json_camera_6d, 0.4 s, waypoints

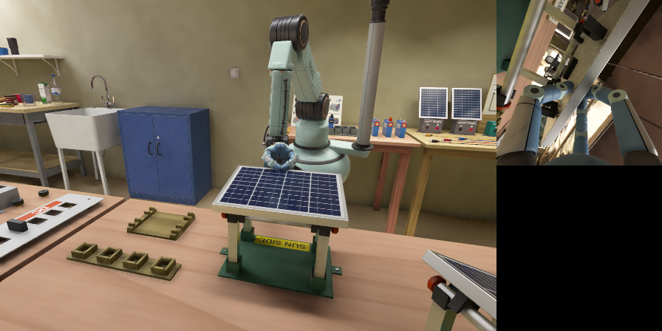R 81 17 647, -6 34 -94, 3 -94 -34, 10, tips 0 -17 144, 4 10 141, -6 9 142. Base. Camera 416, 1 -95 -32
{"arm": {"position": [0.081, 0.017, 0.647], "rotation": [0.998, 0.043, -0.044, 0.026, -0.939, -0.342], "gripper": 0.010, "thumb": [0.000, -0.017, 0.144], "index": [0.004, 0.010, 0.141], "middle": [-0.006, 0.009, 0.142]}, "base": [0.000, 0.000, 0.000]}

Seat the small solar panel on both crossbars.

{"arm": {"position": [0.082, 0.025, 0.653], "rotation": [0.997, 0.058, -0.048, 0.038, -0.941, -0.337], "gripper": 0.000, "thumb": [0.000, 0.000, 0.136], "index": [-0.015, -0.008, 0.122], "middle": [0.009, -0.006, 0.128]}, "base": [0.000, 0.000, 0.000]}
